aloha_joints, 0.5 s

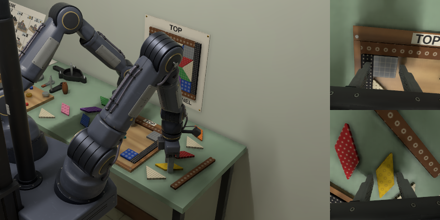R joints -3 32 -12 120 -29 29 63, 385 -246 18, 0 0 -100, -71 -70 0, 46. L joints -27 53 -13 92 -13 43 29, 489 53 27, 1 0 -100, 0 -100 0, 58. Torso joints 493. Camera -583 -902 991, 69 49 -54, 61 -79 5
[-0.477, 0.918, -0.224, 1.612, -0.233, 0.747, 0.510, 0.53, -0.044, 0.564, -0.212, 2.091, -0.500, 0.501, 1.098, 0.42, 0.493]

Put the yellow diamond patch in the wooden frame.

[-0.477, 0.918, -0.224, 1.612, -0.233, 0.747, 0.510, 0.49, -0.041, 0.565, -0.212, 2.092, -0.500, 0.499, 1.096, 0.26, 0.493]
